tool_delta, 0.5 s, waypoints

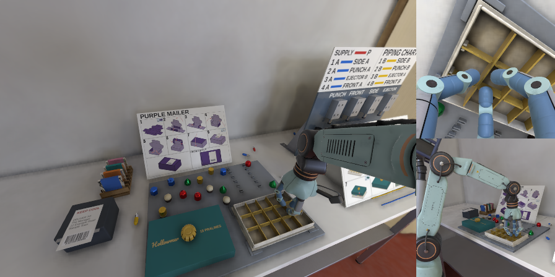R 275 455 319, -1 100 2, -95 -1 -31, 15, tips 0 -16 146, 13 8 146, -13 8 147. Base. Camera 1367, 0 51 86, 100 0 0

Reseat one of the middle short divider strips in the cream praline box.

R499503489500502500501t500500500i501500500m500501499 B500500500
